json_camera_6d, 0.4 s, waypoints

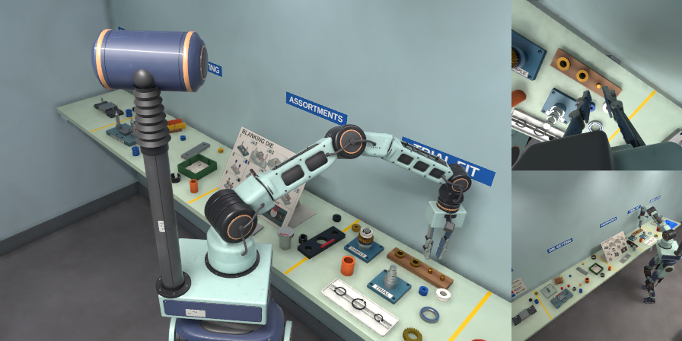R 564 258 1434, -1 84 54, 100 0 3, 29. Base. Camera 1089, 0 -85 -53
{"arm": {"position": [0.564, 0.258, 1.434], "rotation": [-0.022, -0.539, 0.842, 1.000, -0.001, 0.025], "gripper": 0.029}, "base": [0.000, 0.000, 0.000]}

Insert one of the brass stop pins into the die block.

{"arm": {"position": [0.567, 0.312, 1.464], "rotation": [-0.022, -0.542, 0.840, 1.000, -0.014, 0.018], "gripper": 0.029}, "base": [0.000, 0.000, 0.000]}
